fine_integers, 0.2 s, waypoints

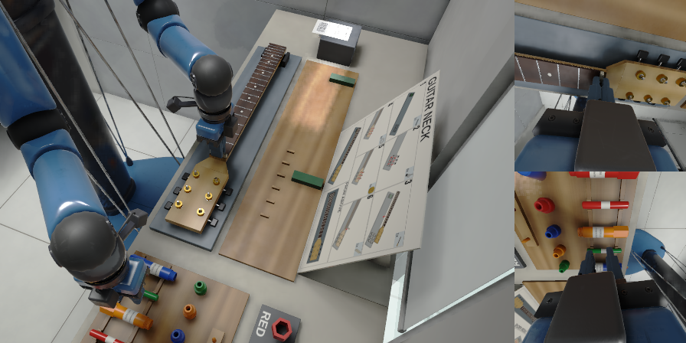R 373 -425 84, 0 0 -100, -99 -17 0, 23. L 388 -59 68, 0 0 -100, -1 -100 0, 5. Base. Camera 631 -537 742, -16 55 -82, 94 33 3
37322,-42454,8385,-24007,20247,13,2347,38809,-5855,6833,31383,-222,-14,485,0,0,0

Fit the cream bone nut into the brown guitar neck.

37362,-42454,8373,-24010,20249,21,2347,38823,-5865,6290,31395,-222,-28,0,-1,2,-2
